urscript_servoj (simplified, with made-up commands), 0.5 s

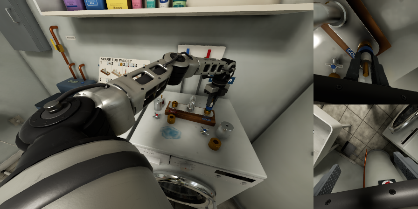R joints -12 133 38 94 -45 104 -151, 359 -310 420, 0 0 -100, 0 100 0, 110. L joints 94 23 -111 36 -72 82 85, 615 279 113, 0 0 -100, 96 -29 0, 21. Torso joints 438. Base. Head 55 38. Camera 91 71 474, 46 64 -61, 82 -58 0
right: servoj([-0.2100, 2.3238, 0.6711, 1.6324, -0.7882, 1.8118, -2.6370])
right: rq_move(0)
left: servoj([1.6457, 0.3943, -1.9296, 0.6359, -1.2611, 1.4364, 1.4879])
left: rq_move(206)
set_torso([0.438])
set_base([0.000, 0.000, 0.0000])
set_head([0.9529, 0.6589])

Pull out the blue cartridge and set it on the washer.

right: servoj([-0.2101, 2.3253, 0.6718, 1.6292, -0.7872, 1.8138, -2.6382])
left: servoj([1.7948, 0.6338, -2.0083, 1.2671, -1.2977, 1.3426, 1.7287])
left: rq_move(255)
set_torso([0.437])
set_base([0.000, 0.000, -0.0003])
